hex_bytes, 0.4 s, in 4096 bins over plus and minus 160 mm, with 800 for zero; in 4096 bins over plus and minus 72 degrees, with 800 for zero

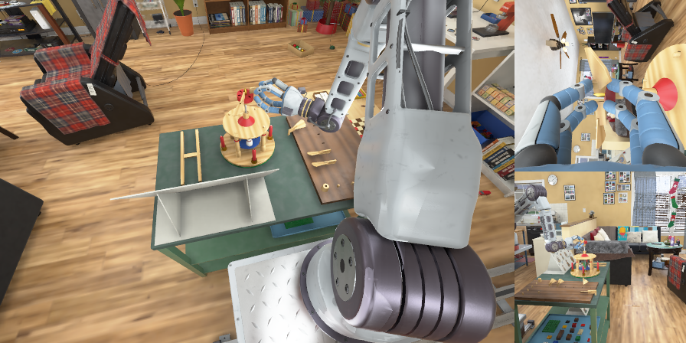R 10 419 616, -89 -3 45, -1 100 4, 18, tips 18 -17 146, 18 17 147, -18 12 145, -18 -12 145. Base. Camera 703, 0 82 57, 100 0 0

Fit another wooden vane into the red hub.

7FF804800800800800D478007D680280082980480081D8058007E3805800800800
